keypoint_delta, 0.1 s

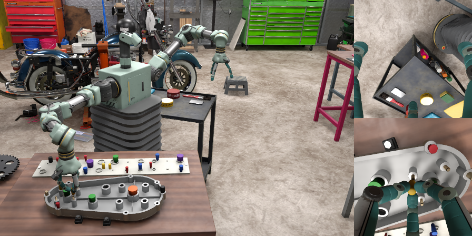R -415 810 1046, 0 100 0, -72 0 70, 9, tips 0 -14 146, 10 5 147, -11 6 146. L 275 609 1949, 0 100 0, -56 0 -83, 142, tips 0 82 147, 71 -41 147, -71 -41 147. Base. Camera 1909, 1 42 91, 100 -1 0

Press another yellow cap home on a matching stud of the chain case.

R499505501494500505507500493t500505498i494496497m507495496 L500500500 B500500500
